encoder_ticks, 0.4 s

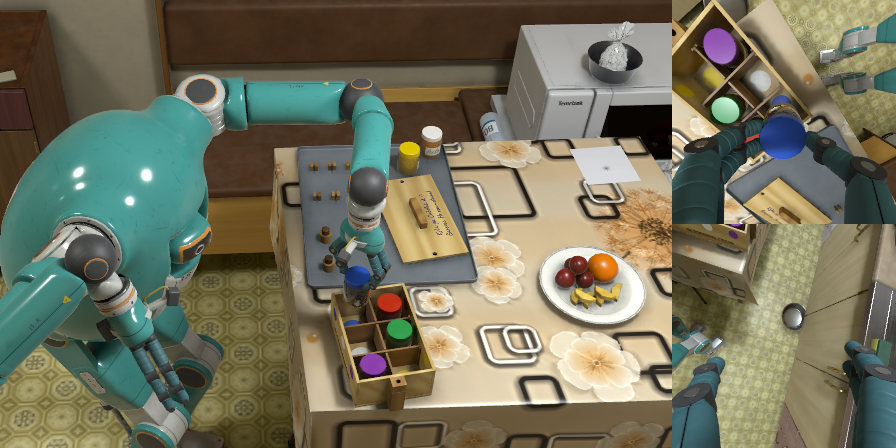R joints -18 89 92 137 113 -106 94, 286 -378 1082, 39 -1 -92, 62 -73 28, 126, tips 0 -75 146, 12 74 147, -12 74 147. L joints 108 48 -66 101 -85 97 -116, 473 63 925, -3 1 -100, -97 23 3, 42, tips 0 30 145, 12 -29 146, -12 -29 146. Torso joints 406. Base. Camera 770 -1122 2241, -20 69 -70, 95 31 3
1839,3059,3097,3610,3337,841,3121,126,0,-75,146,12,74,147,-12,74,147,3272,2599,1297,3201,1083,3152,724,42,0,30,145,12,-29,146,-12,-29,146,406,0,0,2048

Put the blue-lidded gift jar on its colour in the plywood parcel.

1839,3059,3097,3610,3337,841,3120,126,0,-75,146,12,74,147,-12,74,147,3258,2600,1291,3212,1065,3139,717,27,0,3,135,12,-9,140,-12,-8,140,406,0,0,2048
